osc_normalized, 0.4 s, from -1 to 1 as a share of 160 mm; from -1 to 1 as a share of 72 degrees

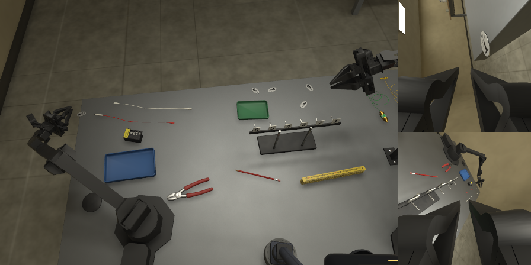R 483 -128 311, -23 89 -40, 36 46 81, 12. L 505 891 34, 94 -33 -12, -7 18 -98, 18. Camera -143 178 1094, 47 11 -87, 11 -99 -7

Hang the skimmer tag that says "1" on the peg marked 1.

[0.000, 0.000, 0.000, 0.000, 0.000, 0.000, 0.62, -0.012, 0.027, -0.012, -0.064, -0.009, 0.019, 0.47]
